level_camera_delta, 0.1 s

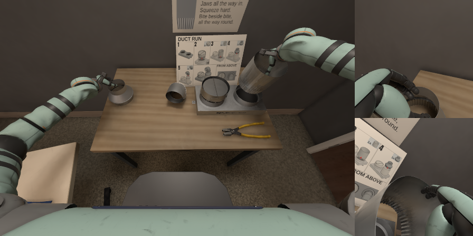R 403 400 515, 0 99 12, 45 -11 89, 81, tips 0 -22 94, 19 110 90, 3 112 91. L -343 508 522, 47 74 47, 71 -1 -70, 35, tips 13 -15 104, 18 -63 105, 4 -63 105. Base. Head 0 54. Camera 680, 0 86 51, 100 0 0

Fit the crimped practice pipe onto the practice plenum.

R502529502496506496500t512471468i505510490m497521480 L500500500500500500501t500500500i500500500m500499500 B500500500
